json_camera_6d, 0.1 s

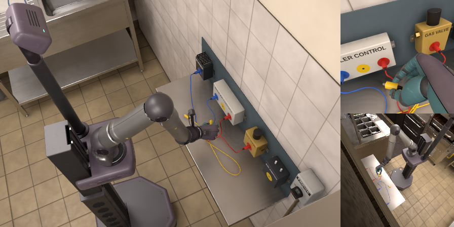R 202 53 1605, 17 -20 97, 98 9 -15, 4, tips 13 32 124, 16 57 126, 6 45 63, -10 43 56, -22 42 51. Base. Camera 1541, -9 -54 -84
{"arm": {"position": [0.202, 0.053, 1.605], "rotation": [0.060, -0.975, -0.213, 0.984, 0.093, -0.152], "gripper": 0.004, "thumb": [0.013, 0.032, 0.124], "index": [0.016, 0.057, 0.126], "middle": [0.006, 0.045, 0.063], "ring": [-0.010, 0.043, 0.056], "little": [-0.022, 0.042, 0.051]}, "base": [0.000, 0.000, 0.000]}

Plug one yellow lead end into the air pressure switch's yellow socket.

{"arm": {"position": [0.233, 0.104, 1.568], "rotation": [0.162, -0.961, -0.222, 0.949, 0.214, -0.232], "gripper": 0.000, "thumb": [0.016, 0.046, 0.121], "index": [0.018, 0.045, 0.122], "middle": [0.006, 0.045, 0.063], "ring": [-0.010, 0.043, 0.056], "little": [-0.021, 0.042, 0.051]}, "base": [0.000, 0.000, 0.000]}
